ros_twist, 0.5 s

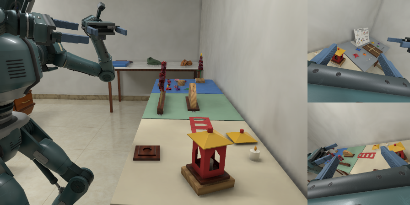R 422 -127 509, 71 68 -15, 63 -72 -31, 110. L 436 91 508, 72 -68 -18, -69 -73 1, 110. Base. Camera 768 -762 510, -18 94 -30, 98 19 -1

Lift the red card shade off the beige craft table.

right_twist: {linear: {x: -0.001, y: 0.000, z: 0.000}, angular: {x: 0.00, y: 0.00, z: 0.00}}
right_gripper: {position: 0.110}
left_twist: {linear: {x: 0.000, y: 0.000, z: 0.000}, angular: {x: 0.00, y: 0.00, z: 0.00}}
left_gripper: {position: 0.110}
cmd_vel: {linear: {x: 0.283, y: 0.063}, angular: {z: -0.455}}
